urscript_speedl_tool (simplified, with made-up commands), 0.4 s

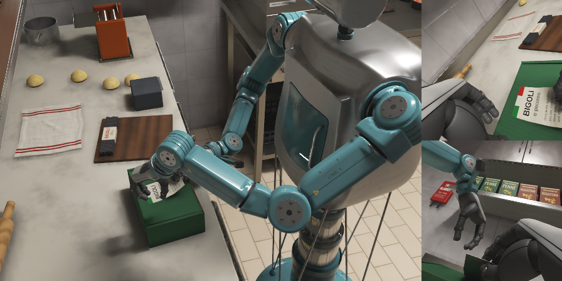R -119 878 941, -56 40 -72, -49 -86 -9, 0, tips 16 41 123, 22 51 124, 5 52 124. L -171 838 840, 11 99 9, 96 -9 -27, 30, tips 15 -24 124, 21 -69 126, 4 -70 126. Base. Camera 987, -2 62 78, 100 3 0

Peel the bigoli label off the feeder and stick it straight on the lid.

right: speedl(in_tool([0.000, -0.011, 0.002, 0.00, 0.00, 0.00]), a=5)
right: rq_move(255)
right: set_thumb([0.000, 0.000, 0.000])
right: set_index([0.000, 0.000, 0.000])
right: set_middle([0.000, 0.000, 0.000])
left: speedl(in_tool([0.000, 0.000, 0.000, 0.00, 0.00, 0.00]), a=5)
left: rq_move(174)
left: set_thumb([0.000, 0.000, 0.000])
left: set_index([0.000, 0.000, 0.000])
left: set_middle([0.000, 0.000, 0.000])
set_base([0.000, 0.000, 0.000])
